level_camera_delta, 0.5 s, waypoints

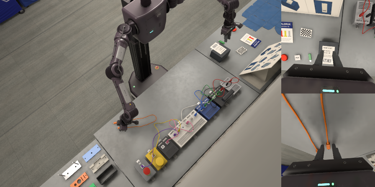R -302 1414 452, -40 91 -2, 5 0 -100, 26. L 557 1225 1080, 17 97 -18, -74 0 -67, 29. Base. Camera 1438, -9 88 46, 99 10 0

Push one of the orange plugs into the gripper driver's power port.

R499508501500500500474 L500500500500500500500
